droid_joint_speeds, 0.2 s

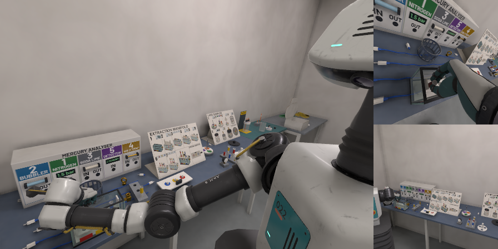R joints 50 -2 42 -39 -87 89, 621 -319 115, 6 -2 -100, 7 -100 2, 8, tips 15 35 124, 24 57 125, 6 58 125, -10 43 56, -22 42 51. Torso joints 441. Base. Camera 247 202 685, -2 -95 -33, -100 0 7

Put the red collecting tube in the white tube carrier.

[-0.02, 0.01, -0.10, 0.00, 0.10, 0.07, 1.00, 0.000, 0.000, 0.000, 0.000, 0.000, 0.000, 0.000, 0.000, 0.000, 0.000, 0.000, 0.000, 0.000, 0.000, 0.000, 0.000, 0.000, 0.000, 0.00]
